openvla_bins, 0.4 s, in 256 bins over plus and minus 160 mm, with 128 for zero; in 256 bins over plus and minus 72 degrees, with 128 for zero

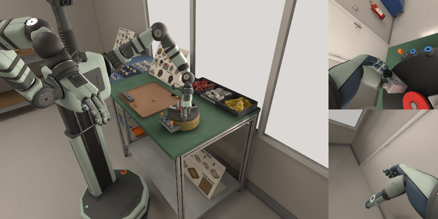R -192 10 572, 7 84 54, 81 27 -53, 81, tips 13 -10 103, 18 89 104, 3 89 105, -11 90 102. L 112 30 1143, 7 84 54, 16 -54 82, 23, tips 12 -21 104, 21 -57 105, 4 -57 106, -8 -36 47. Base. Camera 762, -7 -84 -54

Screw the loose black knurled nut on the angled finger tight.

128 128 128 128 128 128 255 128 128 128 128 128 128 128 128 128 128 128 128 128 128 128 122 58 83 89 128 129 128 127 128 128 129 127 128 128 128 131 128 128 128
